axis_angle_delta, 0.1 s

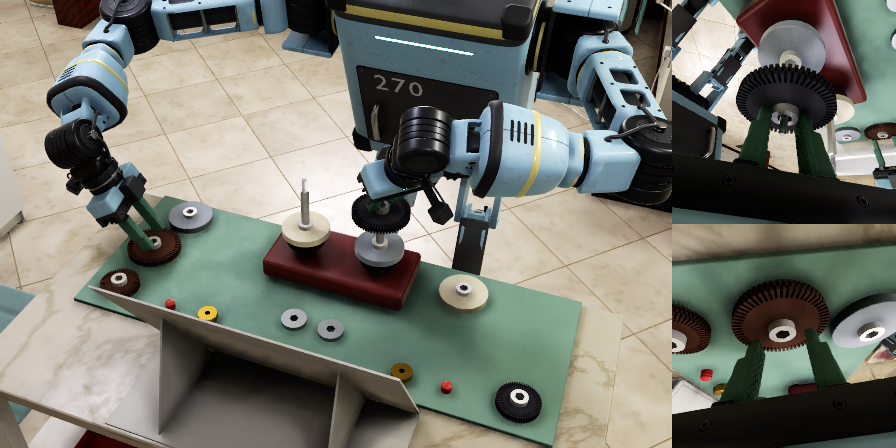R 472 -384 905, -10 48 -87, -98 -17 1, 40. L 408 18 1047, -35 -37 -86, 71 -70 1, 24. Camera 1331 299 1819, -71 -28 -65, -36 93 0

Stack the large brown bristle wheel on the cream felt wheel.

right position: 0.0 0.0 -0.5
left position: 0.1 0.0 -3.0; rotation: -0.43 -0.90 0.04 0.1; gripper: 0.0
